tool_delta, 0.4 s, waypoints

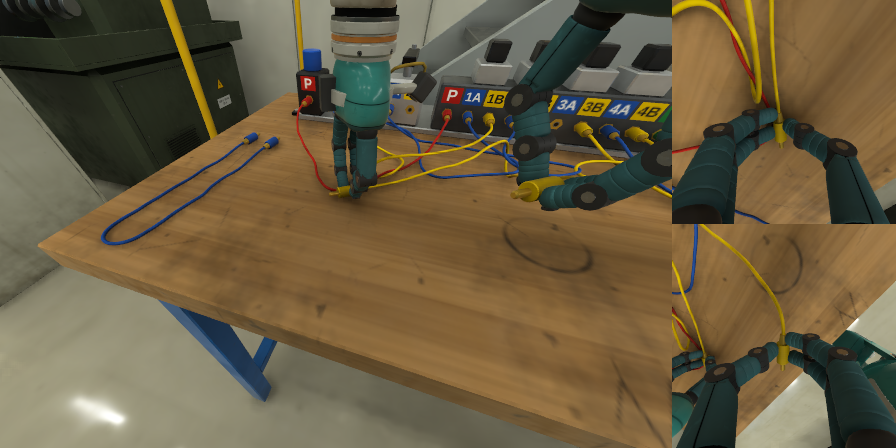R 154 91 145, 0 100 -1, 38 -1 -93, 6, tips 0 -14 145, 12 9 146, -12 10 146. L 25 185 275, 0 100 1, 22 1 -98, 6, tips 0 7 144, 12 -15 146, -12 -16 146. Base. Head 0 43. Camera 203, 0 68 73, 100 0 0

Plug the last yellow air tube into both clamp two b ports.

R500500499500500500494t500528484i500480490m500478489 L497505493498499500494t500499499i500505499m500505499 E500500
